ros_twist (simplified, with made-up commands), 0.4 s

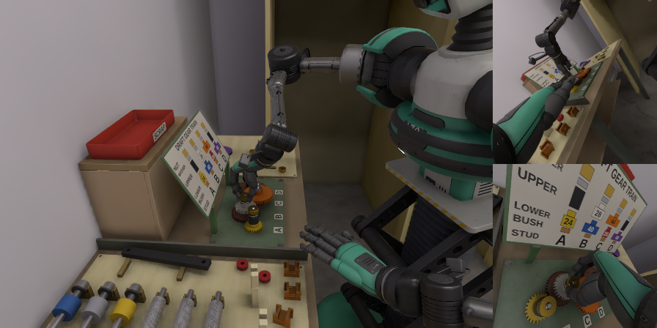R 456 -186 76, 1 0 -100, 59 -81 1, 18, tips 17 29 124, 23 62 125, 7 64 125, -10 40 60, -21 40 54. L 320 109 52, 16 -44 -88, -31 83 -47, 28, tips 55 -104 74, 27 -141 101, 5 -153 102, -18 -145 97, -40 -122 85. Base. Camera 575 507 547, -16 -87 -47, -98 20 -3

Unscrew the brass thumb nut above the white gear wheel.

right_twist: {linear: {x: -0.002, y: 0.000, z: 0.001}, angular: {x: -0.01, y: 0.02, z: 2.09}}
right_gripper: {position: 0.003}
right_thumb: {thumb_x: -0.004, thumb_y: -0.013, thumb_z: 0.005}
right_index: {index_x: 0.002, index_y: 0.007, index_z: 0.002}
right_middle: {middle_x: 0.001, middle_y: 0.006, middle_z: 0.003}
right_ring: {ring_x: -0.001, ring_y: 0.003, ring_z: -0.006}
right_little: {little_x: -0.001, little_y: 0.002, little_z: -0.003}
left_twist: {linear: {x: 0.000, y: 0.000, z: 0.000}, angular: {x: 0.00, y: 0.00, z: 0.00}}
left_gripper: {position: 0.028}
left_thumb: {thumb_x: 0.000, thumb_y: 0.000, thumb_z: 0.000}
left_index: {index_x: 0.000, index_y: 0.000, index_z: 0.000}
left_middle: {middle_x: 0.000, middle_y: 0.000, middle_z: 0.000}
left_ring: {ring_x: 0.000, ring_y: 0.000, ring_z: 0.000}
left_little: {little_x: 0.000, little_y: 0.000, little_z: 0.000}
cmd_vel: {linear: {x: 0.000, y: 0.000}, angular: {z: 0.000}}
